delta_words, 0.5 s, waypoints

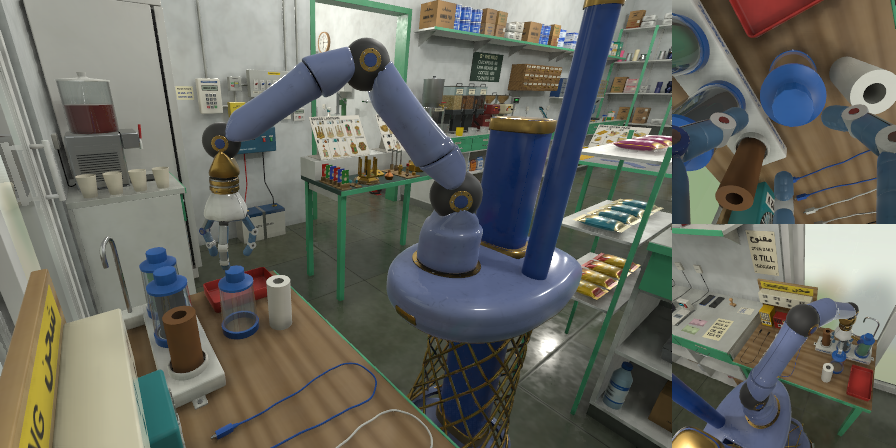R -240 347 685, -5 100 -2, 93 4 -36, 69, tips 0 -41 146, 37 21 147, -39 22 147. Base. Camera 559, 0 37 93, 100 -1 0

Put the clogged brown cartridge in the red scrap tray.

R left 30 up 11 near 92 tipnear 4 cw 4 tipleft 11 open 13t500492500i505503499m497503500 B500500500
